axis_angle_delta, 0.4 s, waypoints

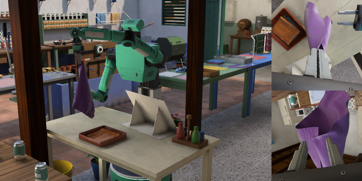R 615 -77 199, 64 77 -9, -77 64 0, 36. L 686 5 498, -7 8 -99, -78 -62 0, 2. Base. Camera 2298 1907 887, -74 -63 -24, -65 76 -1

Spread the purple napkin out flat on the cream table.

right position: 0.0 0.0 0.0
left position: 0.0 0.0 0.0; gripper: 0.0
base: 0.0 0.0 0.0
